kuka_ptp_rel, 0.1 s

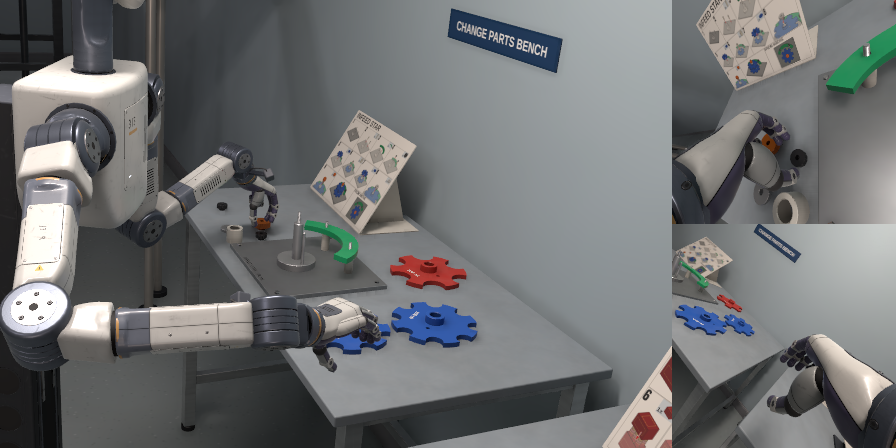R joints 17 60 -15 93 116 -50 -61, 559 -320 214, 31 40 -86, 53 68 50, 56, tips 15 11 125, 21 82 126, 4 82 125, -12 83 122, -27 85 109. L joints -5 13 56 106 9 -76 5, 307 635 59, 0 0 -100, -55 -84 0, 45, tips 15 -17 125, 24 -77 126, 7 -76 125, -10 -40 66, -21 -39 60. Torso joints 831. Base. Camera 548 -1542 887, -2 94 -35, 100 5 8

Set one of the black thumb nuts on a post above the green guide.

L: PTP_REL {A1 -0.21, A2 -0.44, A3 -0.07, A4 -1.01, A5 -0.06, A6 1.48, A7 -0.14}
L: GRIP(44.4)
